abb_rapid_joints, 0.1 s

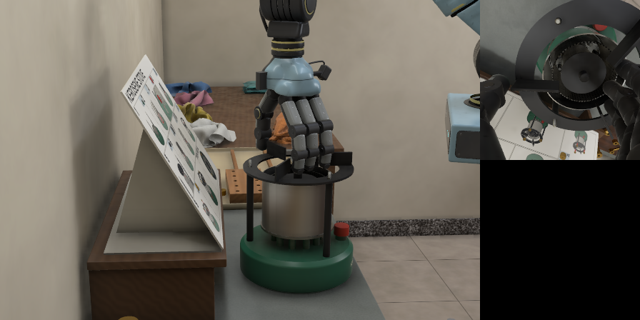R joints 1 37 60 112 -39 55 -58, 477 417 1032, 0 0 -100, -74 68 0, 125, tips 0 -79 176, 30 77 178, 0 69 179, -30 78 178. Torso joints 522. Base. Camera 241 1598 1369, 25 -92 -29, -96 -27 0
MoveAbsJ [0.5,36.6,59.9,112.2,-39.3,54.7,-58.4], vmax, fine, tool0;
g_MoveTo 124.9;
Set_thumb [0.0,-79.0,175.7];
Set_index [30.3,77.0,178.1];
Set_middle [0.0,69.2,178.9];
Set_ring [-30.3,77.6,178.1];
Set_torso [521.7];
Set_base [0.0,0.0,0.0];

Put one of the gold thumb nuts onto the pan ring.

g_MoveTo 129.4;
Set_thumb [0.0,-78.4,175.8];
Set_index [30.3,76.5,178.1];
Set_middle [0.0,75.2,177.8];
Set_ring [-30.3,77.1,178.1];
Set_base [0.1,0.0,0.0];
